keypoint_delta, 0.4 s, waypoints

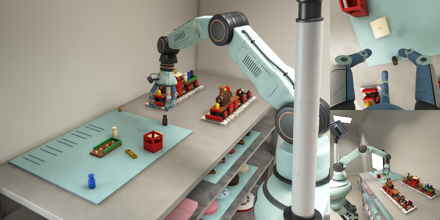R 1 560 1381, -7 98 -17, -24 15 96, 69, tips 0 -43 147, 37 21 147, -37 21 147. Base. Camera 683, 0 39 92, 100 -1 0

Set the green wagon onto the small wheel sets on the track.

R374531405533507516505498518t500500500i500500500m500500500
